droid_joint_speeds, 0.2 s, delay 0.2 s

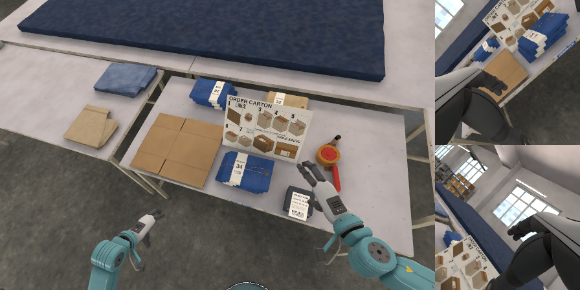R joints 104 36 -96 111 23 -40 80, 565 -3 1223, 53 37 -76, 63 44 64, 96, tips 15 -12 123, 21 106 124, 4 106 125. L joints -24 42 47 129 60 -82 0, 319 467 1013, 0 0 -100, -100 0 0, 96, tips 15 12 123, 21 -106 124, 4 -106 125. Torso joints 378. Base. Camera 307 117 1850, 44 24 -87, 31 -94 -11

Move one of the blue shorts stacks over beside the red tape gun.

[0.00, 0.00, 0.00, 0.00, 0.00, 0.00, 0.00, 0.00, 0.000, 0.000, 0.000, 0.000, 0.000, 0.000, 0.000, 0.000, 0.000, 0.00, 0.00, 0.00, 0.00, 0.00, 0.00, 0.00, 0.00, 0.000, 0.000, 0.000, 0.000, 0.000, 0.000, 0.000, 0.000, 0.000, 0.000, 0.087, 0.121, -0.07]
